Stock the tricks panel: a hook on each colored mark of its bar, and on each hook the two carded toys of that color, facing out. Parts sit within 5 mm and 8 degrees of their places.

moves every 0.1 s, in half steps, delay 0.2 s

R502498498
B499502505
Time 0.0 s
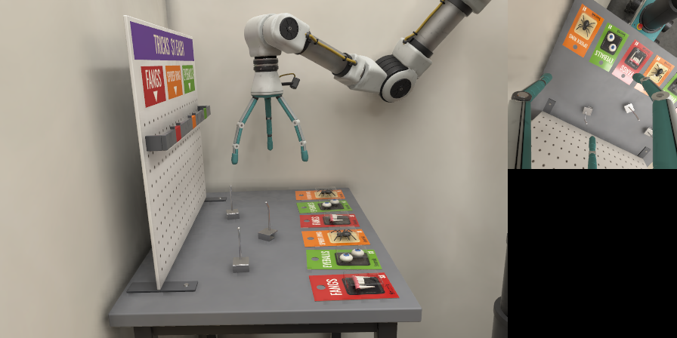C515 R506559499500600500495500400175t500404700i583548700m417548700e589517522

B498507518
B495514536
B493520552
B491525564
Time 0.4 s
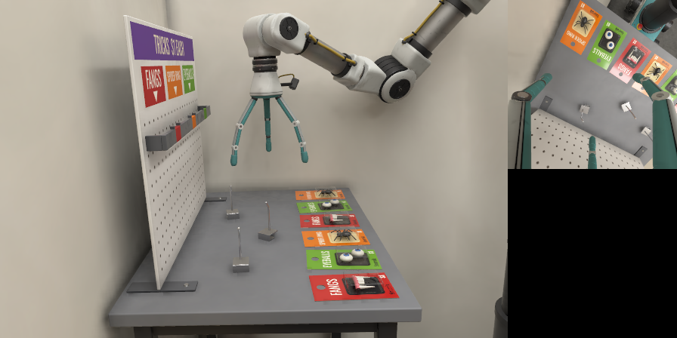C515 R504559491500600499499499400175t500404700i583548700m417548700e586517517

B491528570
B490527570
B491524563
B492519552
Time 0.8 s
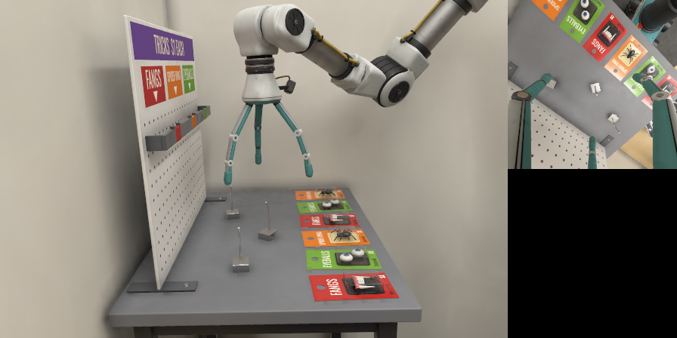C515 R501559456500600500516500401175t500404700i583548700m417548700e579517499

B495513537
B498506519
hold
hold
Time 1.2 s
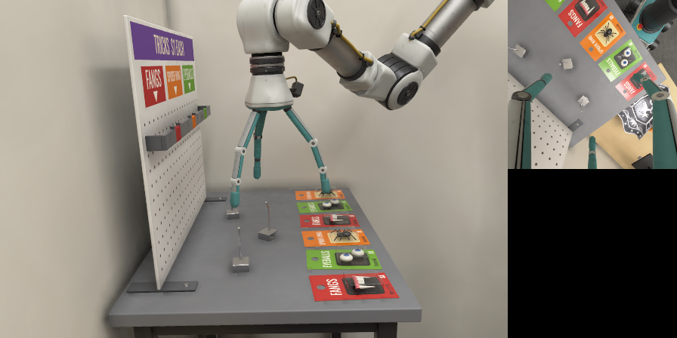C515 R504558428500600500529500404175t500404700i583548700m417548700e574517480

hold
hold
hold
R505496492
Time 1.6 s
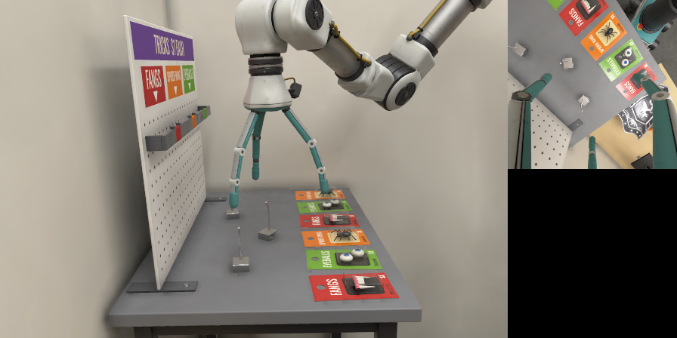C515 R503559430500600500529500404175t500404700i583548700m417548700e574517480

hold
hold
hold
hold
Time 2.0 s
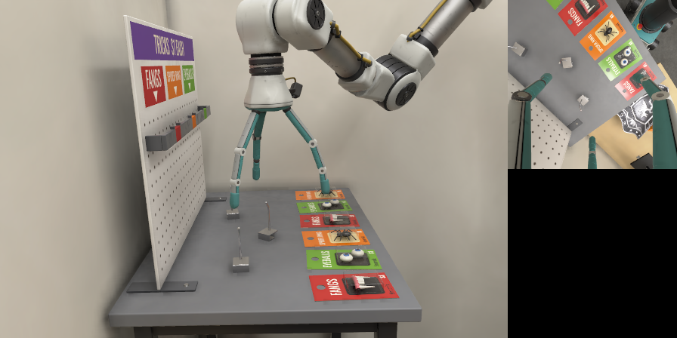C515 R504559429500600500529500404175t500404700i583548700m417548700e574517479

R488510497500506506500t500504500i496498500m504498500
R475522492497512512500t500510500i492495500m509495500
R455540489495520520500t500512500i490494500m510494500
R441550486494524524500t500511500i490495500m509494500
R437554483494528528500t500511500i490495500m509495500
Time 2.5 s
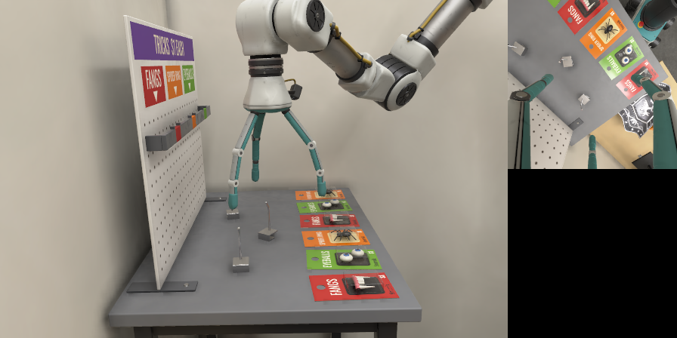C515 R502560429498600500527500404169t500409700i579545700m422545700e574517479

R439550484496530526500t500511500i491495500m510495500
R457532483499530520500t500511500i491494500m510495500
R475512486503526514500t500511500i491494500m510494500
R491500491503518508500t500511500i491494500m509494500
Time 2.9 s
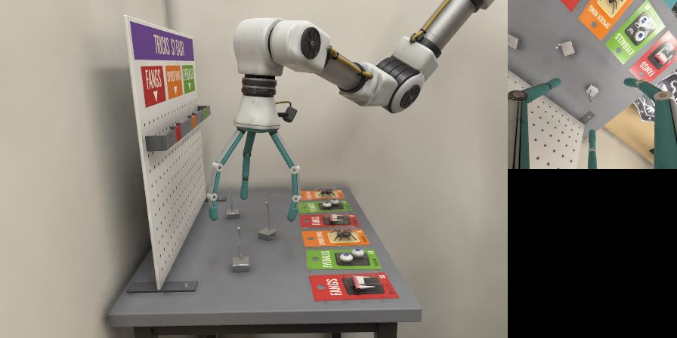C515 R491569426484599498512500401135t500426700i564537700m436537700e576519477

Rt500511500i490495500m510494500
R502496498t500511500i490495500m510494500
Rt500511500i490495500m510494500
Rt500512500i490494500m510494500
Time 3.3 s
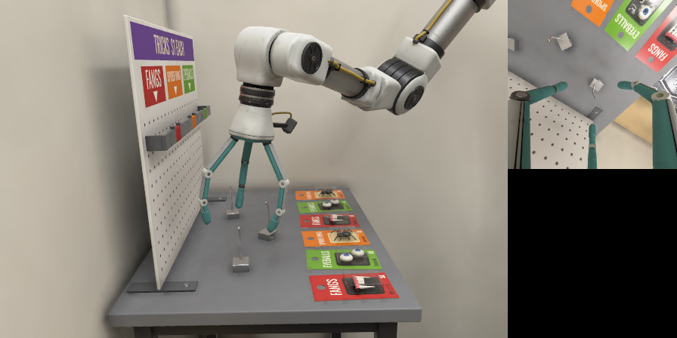C515 R488570425480598501502501400107t500441700i552530700m448530700e576519475

Rt500512500i490494500m510494500
Rt500512500i490494500m510494500
Rt500512500i490494500m511494500
R504496498t500512500i490494500m511494500
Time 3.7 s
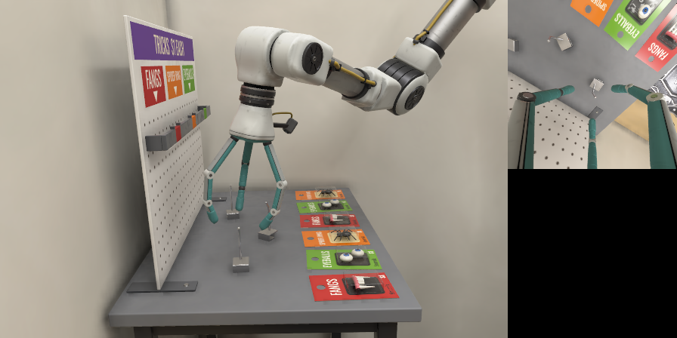C515 R488570425480598501502501400077t500456700i540523700m461522700e576519475

R506496496t500513500i489494500m511494500
Rt500513500i489494500m511494500
R504496496t500506500i489494500m511494500
Rt500506500i495497500m505497500
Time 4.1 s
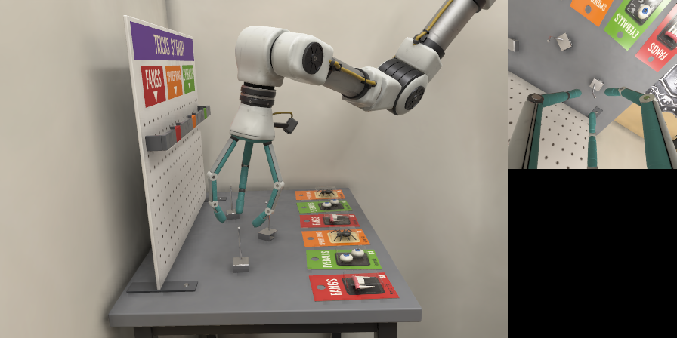C515 R488570425480598501502501400050t500470700i529517700m473516700e576519475

R502496498i495497500m504498500
Rt500509498i492495497m508495497
Rt500501500i498498500m501499500
R500508500500500496500t500503500i497498500m503498500
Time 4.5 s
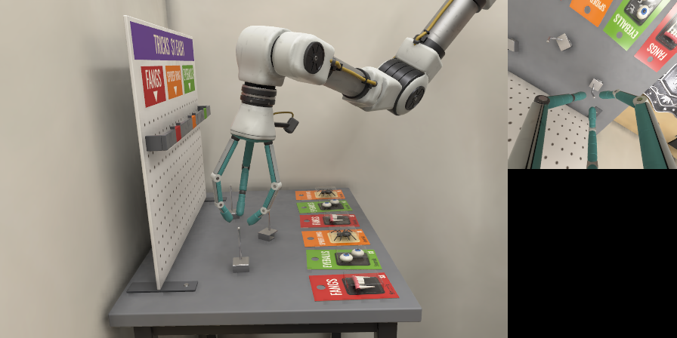C515 R488570425480598501502501400030t500480700i519511700m482511700e576519475

R496530506499500490500t500502500i497498500m503498500
R491558507499502482500t500516494i481489492m520489492
R491586507498502474500t500501500i499500500m501500500
R494594504498502472500m495503502
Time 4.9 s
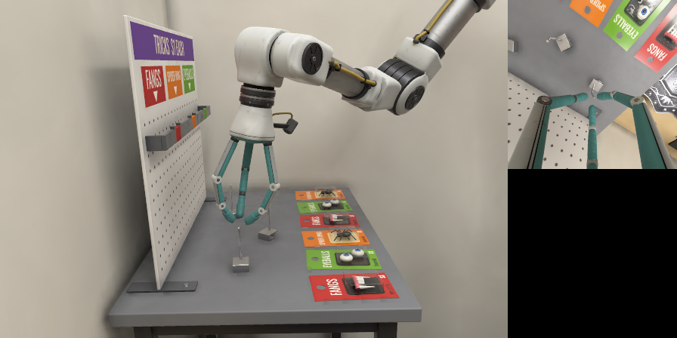C515 R488571425481598501502501400019t500484699i514508699m487508699e576519475

R496584500498500474500
R500562498499500482500
R502536500
R502516500500500496500
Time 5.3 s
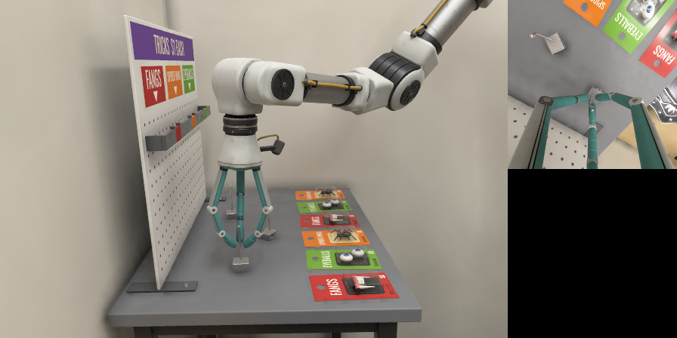C515 R488586426497600500501500400016t500486699i512507699m488507699e571514468

hold
hold
hold
hold
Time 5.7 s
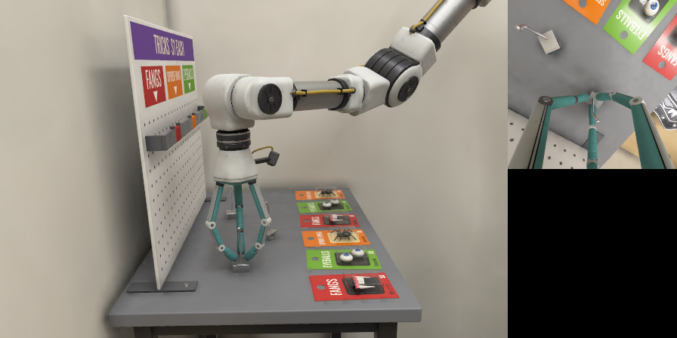C515 R488589426500600500501500400016t500486699i513508699m487507699e570514467

Rt500504500i497498500m504498500
hold
Rt500504500i497498500
Rt500504500i497498500m504498500
Rt500504500i497498500m503498500
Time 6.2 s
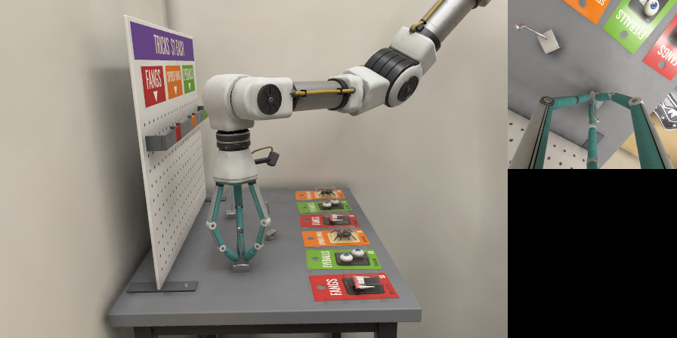C515 R488589426500600500501500400010t500489699i510506699m491506699e570514467

Rt500504500i497498500m503498500
Rt500504500i497498500m504498500
Rt500501500i497498500m504498500
Rt500502499i498499499m502498499
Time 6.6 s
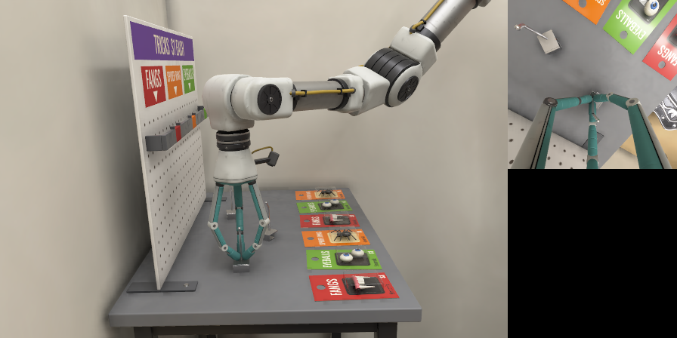C515 R488589426500600500501500400002t500493699i507504699m493504699e570514467

Rt500505498i493496497m506496497
R502490498500502504500
R502476498499506512500t500506498m507496497
R504460498498514522500
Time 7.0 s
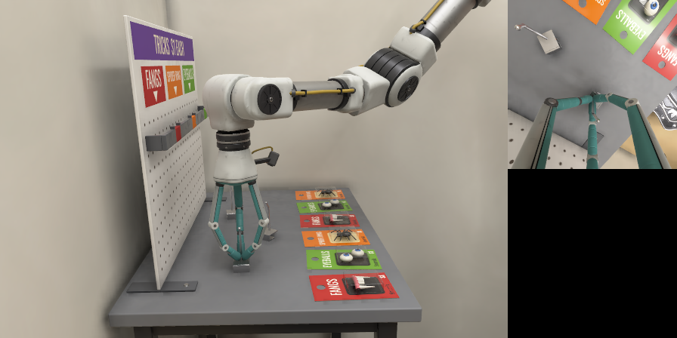C515 R488589426500600500501500400000t500494699i506504699m494503699e570514467

R504450498496522532500
R504448496493530536500
R502452496491536537500
R500456494487536537500
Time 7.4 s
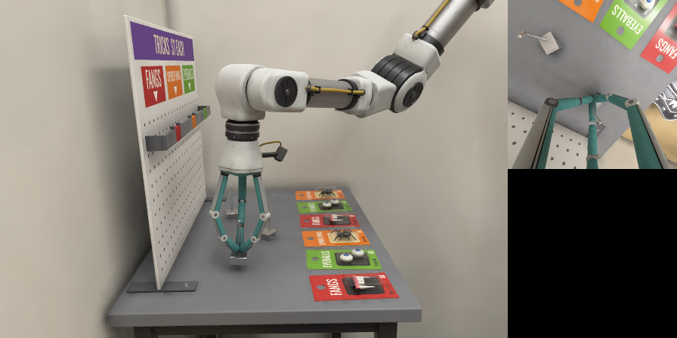C515 R487583425486599499492498400000t500495699i506504699m494503699e576519472

R500458494485538537500
R500460494483536539500
R500462494483536539500
R500466494483536539500
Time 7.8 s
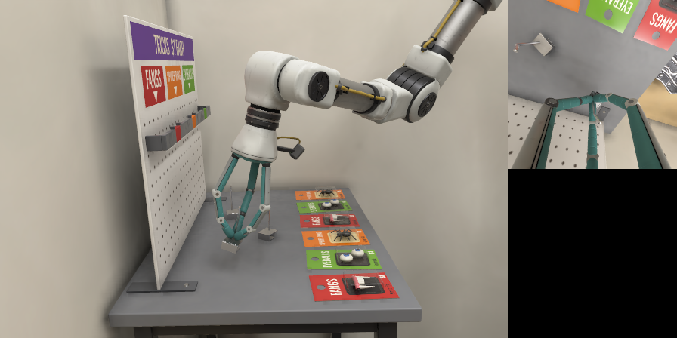C515 R485577425467594496474487404000t500495699i506504699m494503699e585525475

R500466494481534539500
R502468496479534539500
R502470498479532539500
R502472498477532538500
